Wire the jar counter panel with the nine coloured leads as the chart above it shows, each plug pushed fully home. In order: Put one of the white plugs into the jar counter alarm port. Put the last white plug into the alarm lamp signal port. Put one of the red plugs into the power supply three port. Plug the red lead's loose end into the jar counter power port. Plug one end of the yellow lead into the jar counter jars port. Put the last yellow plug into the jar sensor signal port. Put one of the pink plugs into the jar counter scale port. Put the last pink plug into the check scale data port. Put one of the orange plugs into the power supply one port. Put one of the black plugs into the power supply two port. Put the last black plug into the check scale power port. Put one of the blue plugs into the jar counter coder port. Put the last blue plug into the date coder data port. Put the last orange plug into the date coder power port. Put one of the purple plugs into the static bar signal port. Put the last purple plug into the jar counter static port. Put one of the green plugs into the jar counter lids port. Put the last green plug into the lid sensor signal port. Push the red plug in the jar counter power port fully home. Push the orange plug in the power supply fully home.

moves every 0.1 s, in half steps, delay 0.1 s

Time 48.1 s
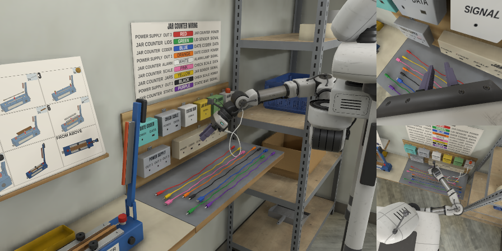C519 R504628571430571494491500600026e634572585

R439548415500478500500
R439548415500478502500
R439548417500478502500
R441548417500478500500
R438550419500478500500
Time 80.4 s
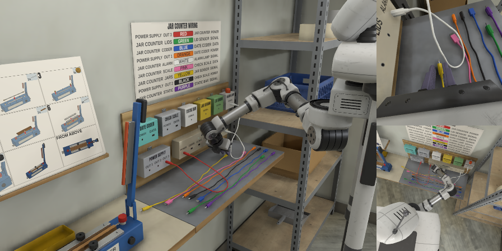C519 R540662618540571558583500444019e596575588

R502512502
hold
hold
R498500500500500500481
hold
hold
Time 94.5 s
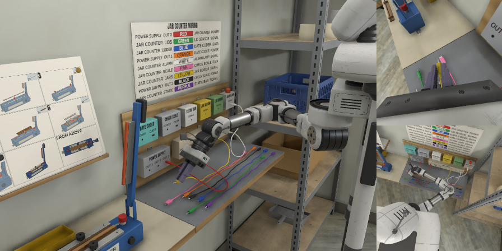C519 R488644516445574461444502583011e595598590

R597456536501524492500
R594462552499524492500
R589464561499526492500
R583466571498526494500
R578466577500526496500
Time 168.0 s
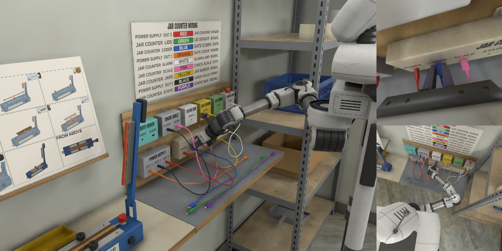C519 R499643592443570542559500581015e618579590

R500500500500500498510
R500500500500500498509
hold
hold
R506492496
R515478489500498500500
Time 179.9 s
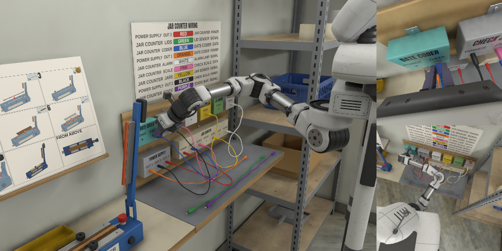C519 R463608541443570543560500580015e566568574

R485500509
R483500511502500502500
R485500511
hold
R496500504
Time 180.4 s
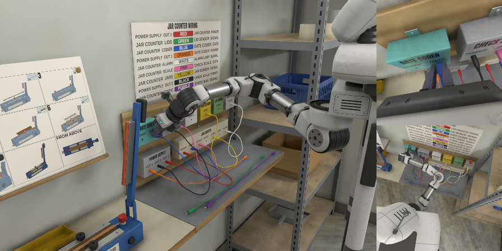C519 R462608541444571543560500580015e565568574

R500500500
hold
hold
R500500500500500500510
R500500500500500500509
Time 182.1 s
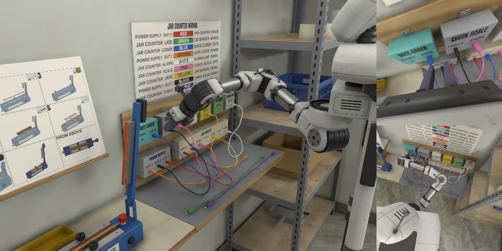C519 R477602542445570546566502575024e575564578

R598536558496528500500
R595542562496528500500
R593546564496530500500
R591548566496532500500
R587550563498532500500
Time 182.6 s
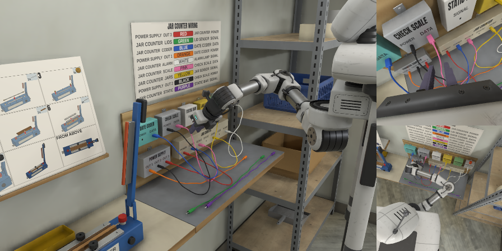C519 R504612558458571556583506555024e598568586

R587552563498532500500
R585552565498532498500
R585554565498534498500
R583556565500536498500
R581558565500538496500
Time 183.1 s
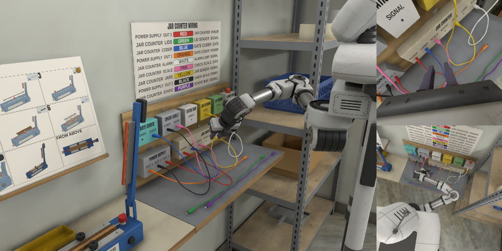C519 R526625574475573564595507529024e615575589

R579558565500538496500e546496496
R577560562500538496500e537480491
R575560560502540496500e529492494
R572562558502540494500
R566562555502538494500
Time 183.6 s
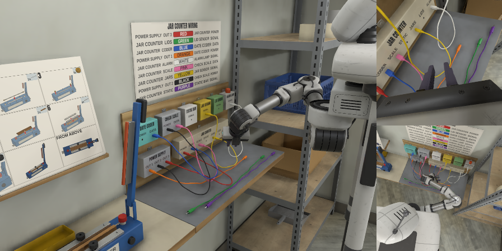C519 R545639588498572569600504499024e624574588

R556562551500536496500e500504500
R547558544502534496500e488494501
R531546535502526496500
R518534524500518498500
R509518513
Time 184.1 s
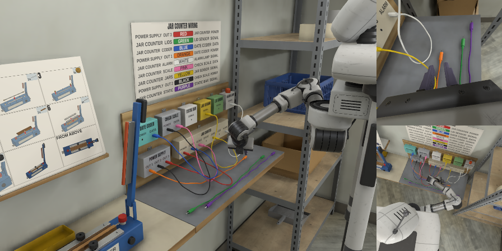C519 R558655601522571567595500468024e624578589

hold
hold
hold
R505508518
R511516537
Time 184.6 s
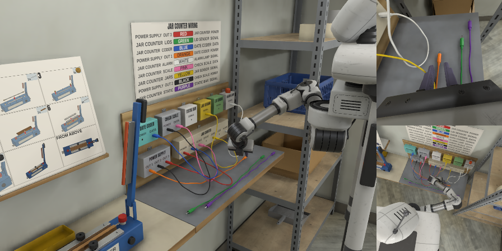C519 R559657603524571566594500466024e625579589

R516524547
R515528541
R510528529
R505524514
R502514504
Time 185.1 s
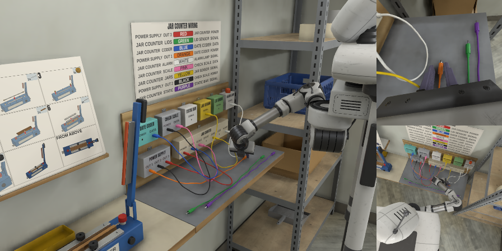C519 R562663612524571566594500466024e628581589

hold
hold
R500500500500500500476
hold
hold
hold
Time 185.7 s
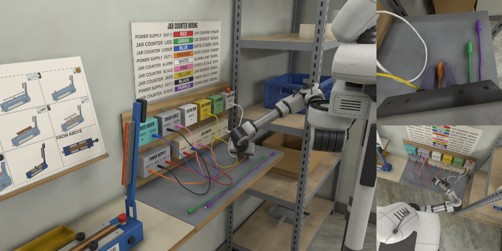C519 R563664612524571566594500466018e628582589

hold
hold
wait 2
R497482492498494500500
R493460481496488502500
R487438463494482502500
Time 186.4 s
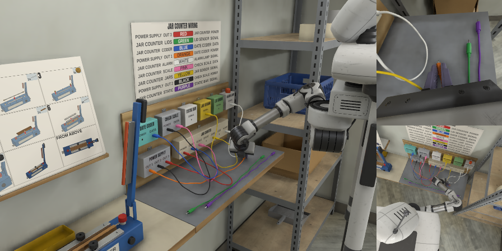C519 R562660610521572566595500470010e630579588

R480428444492478501500
R474428426492476501500
R469434413490474501500
R462448403488472501500
R456460398488472501500
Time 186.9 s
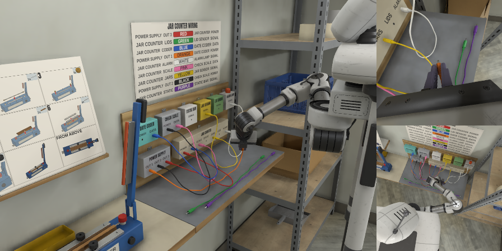C519 R555643591505577563600500491010e631569585

R448472395488472501500
R444480395488470501500
R440486395488470501500e429496508
R438488395488470501500e419496506
R436490397490470501500
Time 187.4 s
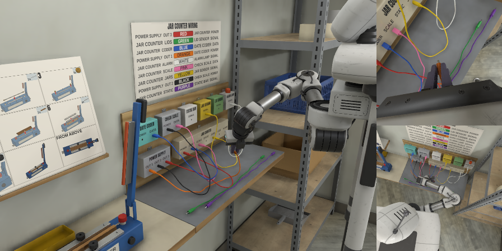C519 R542638567491583556599501514010e620567586

R436490397492468503500
R436486399494468504500
R436480400494468504500
R434476402496470504500
R432472404496470504500
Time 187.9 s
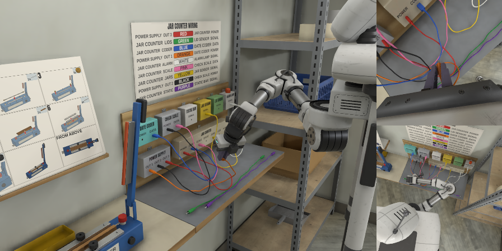C519 R525634541475585546591505541010e596567585

R429468408498470504500
R425464412500470506500
R420458419501470508500
R416454427501472508500
R408450442504474506500e436506467
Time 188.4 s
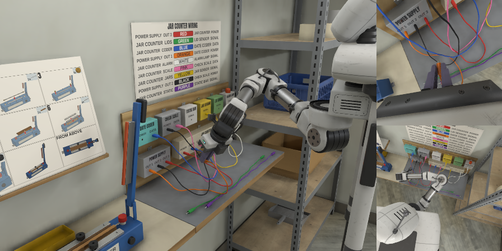C519 R506625519460584537577508563010e573564577

R401448458505476506500e438522471
R397448482507480507500e454512474
R396450502511484507500e468492473
R396454526513490507500
R396460542513492507500
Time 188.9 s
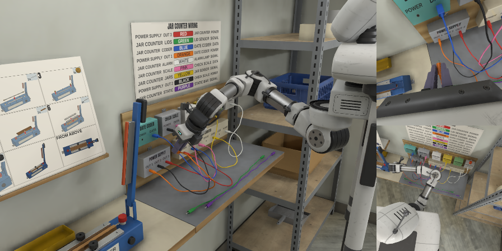C519 R481612513451580535565507576010e560565569

R403476552513494507500
R413490555514494505500
R436502545512496505500
R457508535508496503500
R478508518504498502500
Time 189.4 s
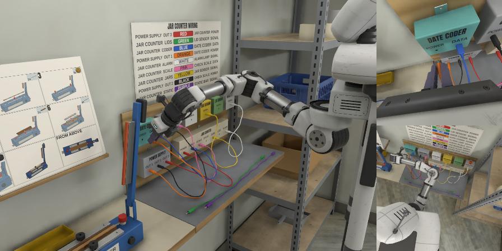C519 R460608524446574541561501579010e555564565

hold
hold
hold
hold
hold
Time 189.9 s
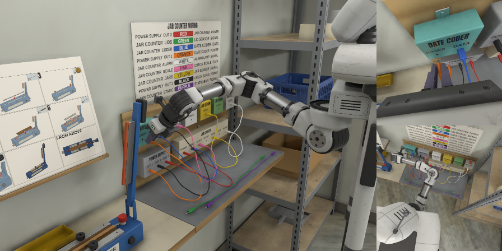C519 R458609526445573541560500580010e555565565

R502500502
hold
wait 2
R490500503502498500500
R481500509502498502500
R481500513
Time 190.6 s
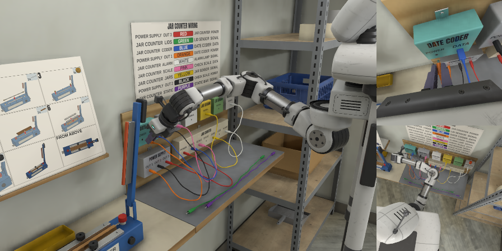C519 R457609527445573541560500580010e555565565

R485500513
R485500511
R483500511
R483500513
R483500513
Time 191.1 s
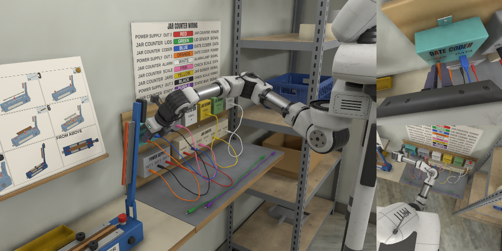C519 R454609529445573541560500580010e554566564

R483500511
hold
R496500502
R498500500
R500500500
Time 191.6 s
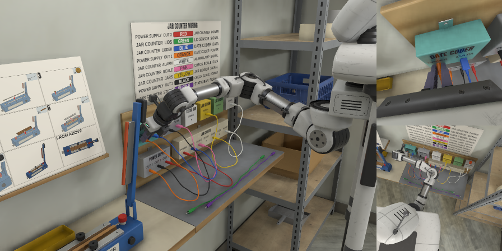C519 R453609530445573541560500580010e554566564

hold
hold
R500500500500500500510
hold
hold
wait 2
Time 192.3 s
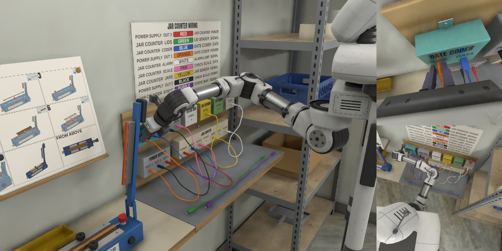C519 R453609530445572541560500580020e554566564

hold
R504492496
R515478489500498500500e506498504
R534466483500492500500e515508517
R558464477500482500500e533510533
R572474478500472500500
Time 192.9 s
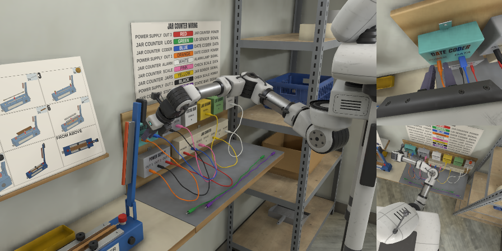C519 R456605528444572540558500582020e555566566

R578490482500466500500
R575506486500462500500
R573518488498460500500
R571524490498460500500
R571530492498462498500
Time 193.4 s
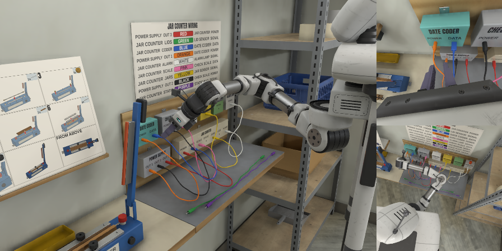C519 R475603523434572522532500595020e572569578

R569536494500462498500
R567542495500460500500
R565548495498460500500
R563552495498460498500
R559556495498462498500
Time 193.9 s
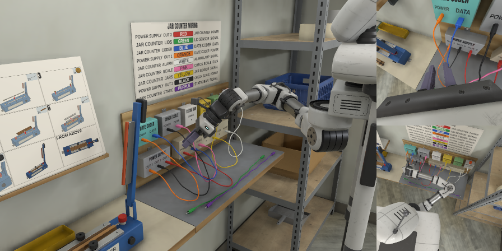C519 R494614521431572496495500600020e597585590

R557560495500462500500
R555564494500460500500
R553566494498460500500
R549568492498462502500
R547570490498462502500
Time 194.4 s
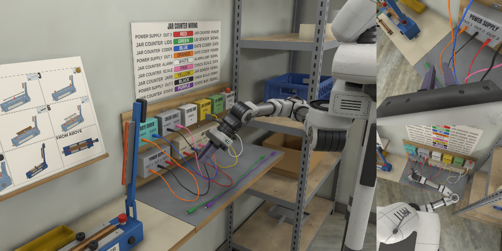C519 R508630520436572473461501592020e617602591

R543572487500460502500
R537572485500460502500
R530572482500462500500
R522568482500466500500
R513558485500472500500
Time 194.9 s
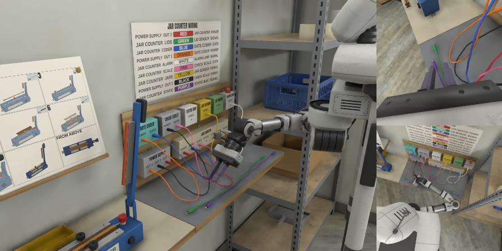C519 R517647516446571454435500576020e626611589

R507542487500478500500
R501526492500486500500
hold
hold
hold
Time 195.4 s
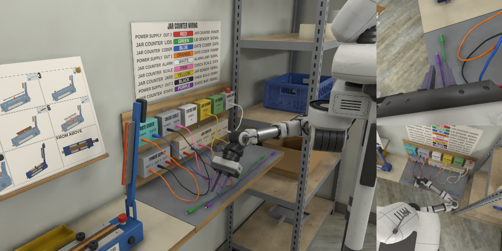C519 R518656513455571446423500564020e625617588

hold
R500500498
R498502496500500500496
R489508485500496500500
R478516472500494500500
R475526464500492500500
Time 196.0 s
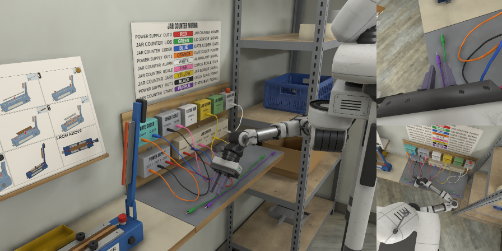C519 R518657512455571446423500564020e623617588

R477532466500492500500
R484530477
R491524489
R498514498
R500506500
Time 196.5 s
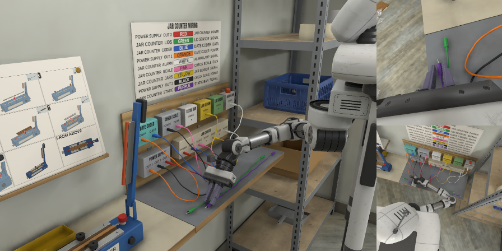C519 R513664505458571443420500560016e613621588

hold
R500500500500500500484
hold
hold
hold
